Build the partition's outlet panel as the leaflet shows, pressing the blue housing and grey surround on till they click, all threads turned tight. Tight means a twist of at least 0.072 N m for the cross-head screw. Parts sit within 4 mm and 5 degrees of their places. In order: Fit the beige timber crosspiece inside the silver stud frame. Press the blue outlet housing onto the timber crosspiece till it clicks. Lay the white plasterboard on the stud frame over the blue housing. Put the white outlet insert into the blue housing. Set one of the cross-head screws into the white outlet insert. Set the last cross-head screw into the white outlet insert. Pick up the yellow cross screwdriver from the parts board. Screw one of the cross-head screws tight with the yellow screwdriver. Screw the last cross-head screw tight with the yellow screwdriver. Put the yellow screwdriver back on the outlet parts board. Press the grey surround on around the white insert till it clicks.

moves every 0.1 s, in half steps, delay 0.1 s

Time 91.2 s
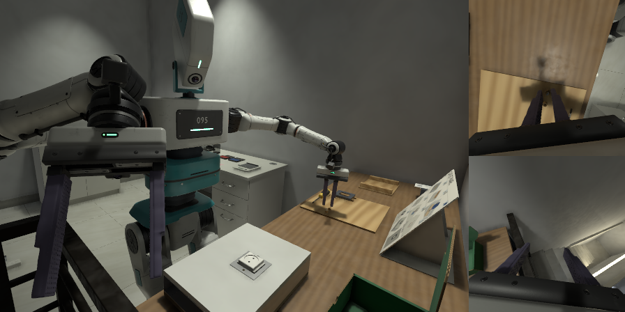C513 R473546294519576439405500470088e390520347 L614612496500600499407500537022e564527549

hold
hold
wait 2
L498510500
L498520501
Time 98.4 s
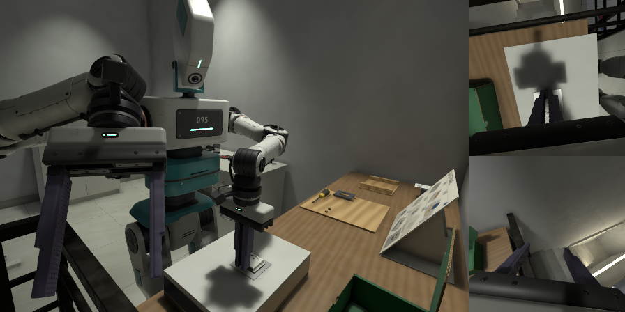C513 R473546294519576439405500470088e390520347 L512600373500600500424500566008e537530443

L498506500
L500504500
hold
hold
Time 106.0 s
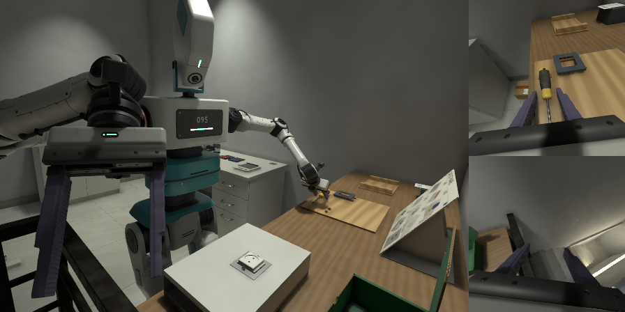C513 R473546294519576439405500470088e390520347 L625618542551565557574501433050e559530556

L500500500500500500460
L500500498500500500460
L500500500500500500463
hold
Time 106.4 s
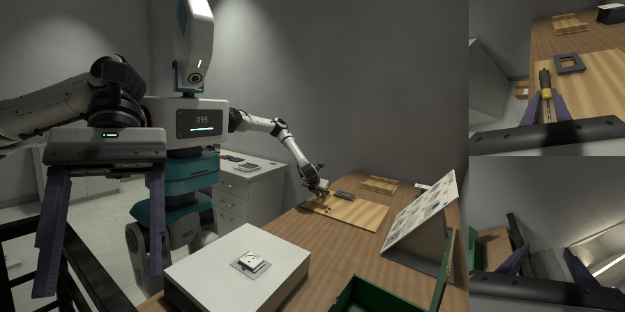C513 R473546294519576439405500470088e390520347 L625618542551565556574501433027e559530556

hold
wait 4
L500474500
L502448492500504500500
L502434457503522503500
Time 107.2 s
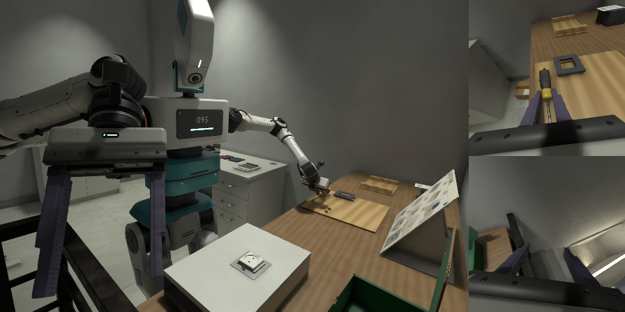C513 R473546294519576439405500470088e390520347 L625615542551565556574500432027e558529557

L501434418507542504500
L503444394509550504500
L501456385509550504500
L500462379510552502500
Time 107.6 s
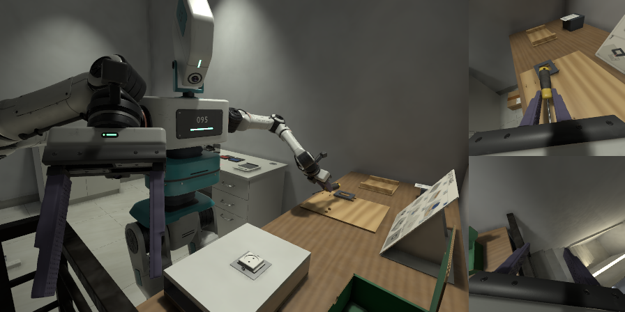C513 R472546294519576438405500470088e390520347 L625601523564565541549507413027e557526559

L499464376510554502500
L499464376510554500500
L497464378510554500500
L493464377510554500500e515502479
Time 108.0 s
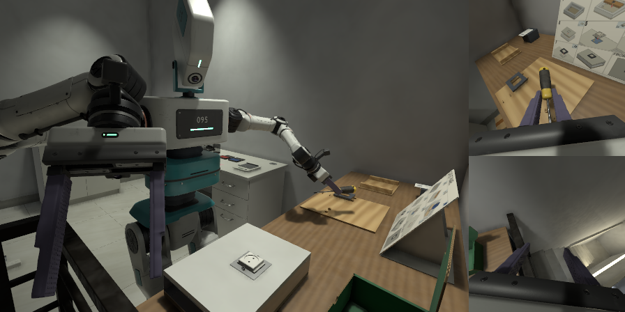C513 R473546294519576438405500470088e390520347 L625593495576563517510515402027e560528555

R503500503502500499462 L490462378511554498500e516500477
R515500514512500495500 L490462380509556496500e514500477
R532502530523498491500 L486462379509556496500e513500479
R552500548536498486500 L483460383510556494500e514498477
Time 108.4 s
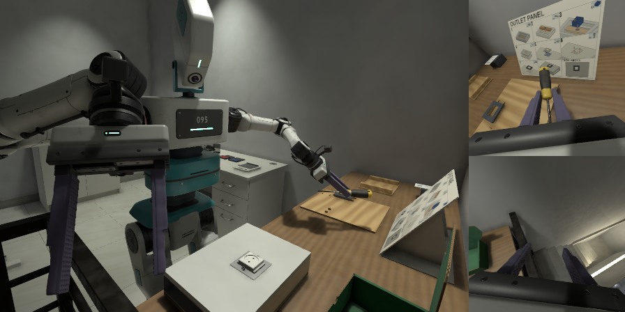C513 R475546296522580443405504470071e391519347 L622585468578562490470523408027e563529550

R567500562548500481500 L479460384508556494500
R572498567553498478500 L476460385506556493500
R572496569553498478500 L471458388506554491500
R574496569552498480500 L466454393506554491500
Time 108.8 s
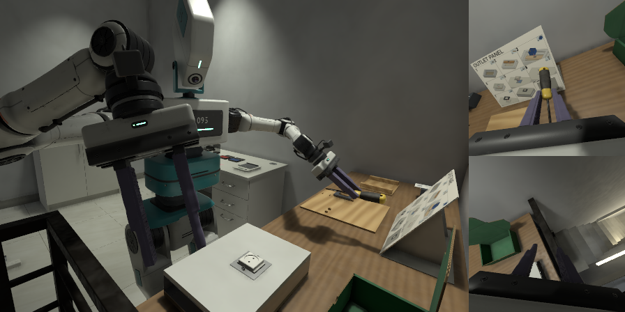C513 R490546310535590475408529475050e400519344 L617576443571560462436531430027e566529544

R574494567552498480500 L461454398506556491500
R574492567553498478500 L452452402504556491500e511484480
R572492569553498478500 L443450410502556490500e510484478
R570490566552498480500 L433448420500556490500e508480485
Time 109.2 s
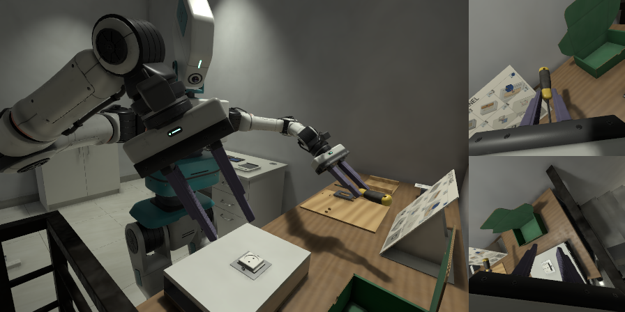C513 R506544325549586512414550490050e411521343 L608566420553557438415539464027e569527538

R572488567552498480500 L427448429500556490500
R572486567552498480500 L423448434501556488500
R571484564552498480500 L421448434498556489500
R569484562554498480500 L423450434497554489500
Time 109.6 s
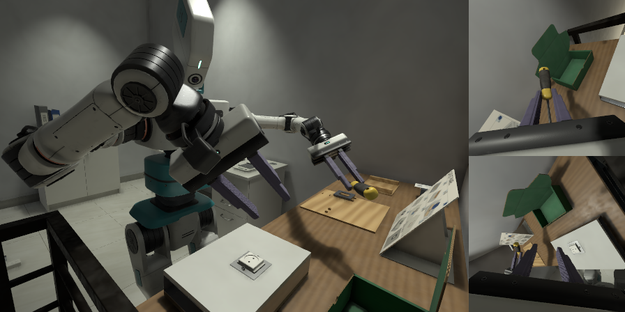C513 R522541340560566545423562512050e421527343 L591554404527555421411546502027e571523533

R569484562554498480500 L426452433497554489500
R569482562552500480500 L426456433496556491500
R568480558552500482500 L427456435494554490500
R557484547545498484500 L439464446494546492500
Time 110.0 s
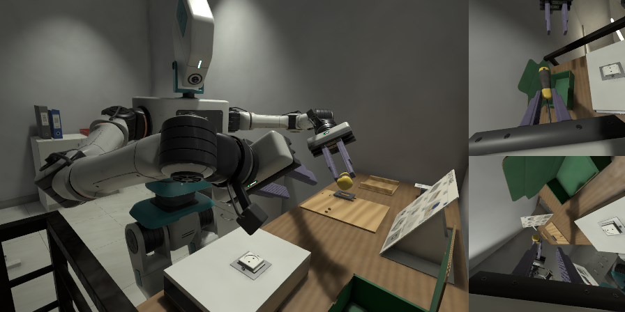C513 R538538354567533566432563537050e430537346 L575543389495551414423553536027e574520523

R542488537534500488500 L453474458493536494500
R527492523521500491500 L470482472495524497500
R515494514512500495500 L483490486497512497500
hold
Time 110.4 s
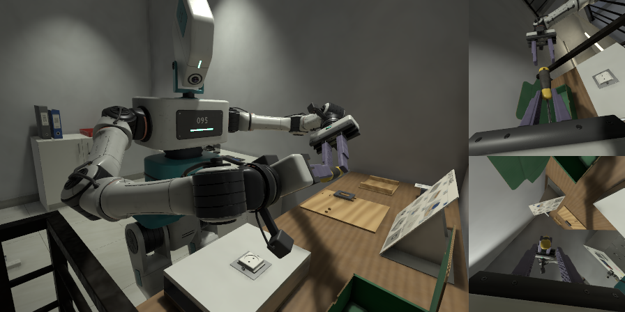C513 R546535361568512572436558551050e437545350 L566538381477549416436558551027e575522511

L498500500
hold
hold
R518504519 L500500500500502500500
R534506537
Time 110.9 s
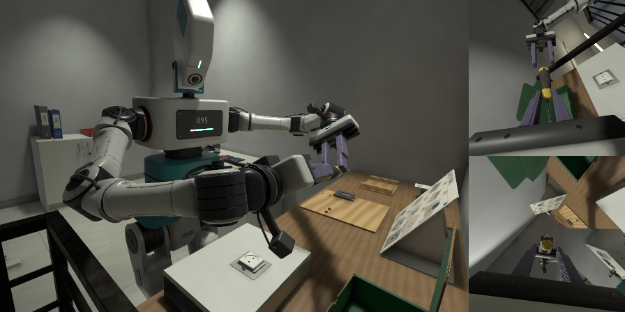C513 R547535361569511572437558552050e438545350 L565538380476548416437558551027e575523510

R543506545
R540506540
R533506535
R526504527
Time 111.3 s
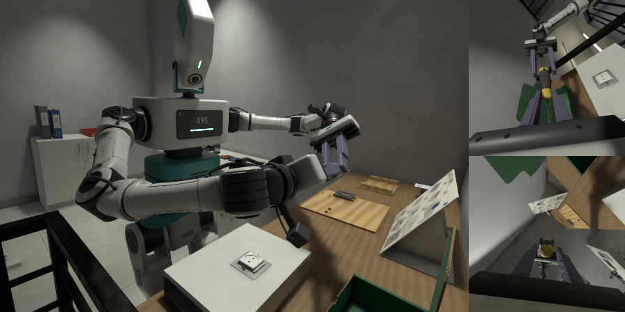C513 R555536370568511572437558552050e443547353 L565538380476548416437558552027e575523510

R518502519498500500500
R511502513
hold
hold
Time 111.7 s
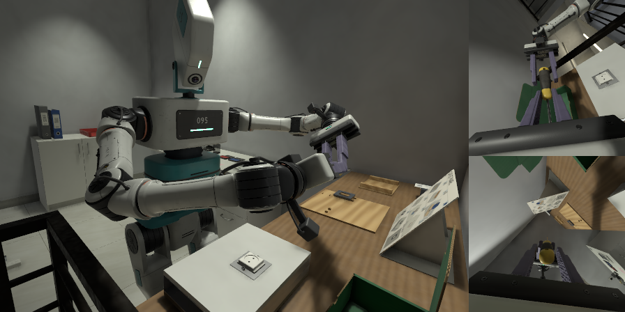C513 R559537375568511572437558551050e446547354 L565538380476548416437558552027e575523510

R500500500500500500460
R500500500500500500460
R500498500500500500460
hold
R500500500500500500460
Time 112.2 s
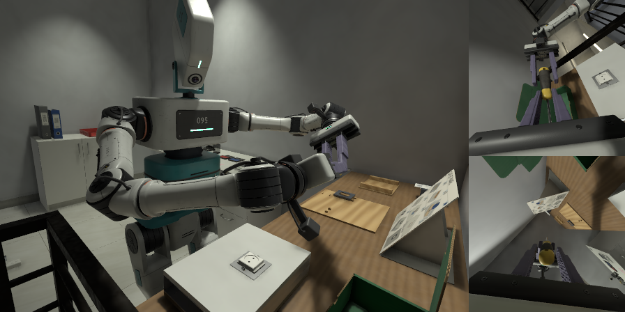C513 R560537375568511572437558551047e446547354 L565538380476548416437558552027e575523510

R500500500500500500490
R500500500500500500490
R500500500500500500490
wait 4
L500498500500500500524
hold
hold
hold
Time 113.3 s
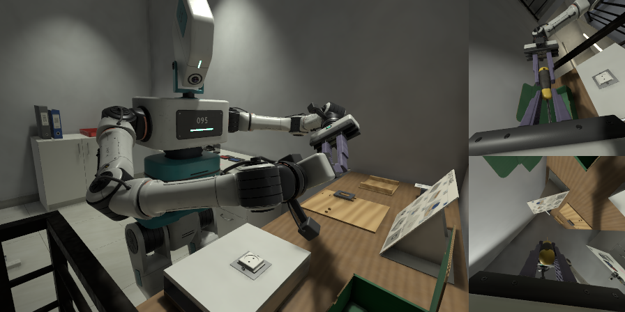C513 R560537375568511572437558551033e446547354 L565538380476548416437558552027e575523510

hold
hold
L504492517e500490516
L513476546
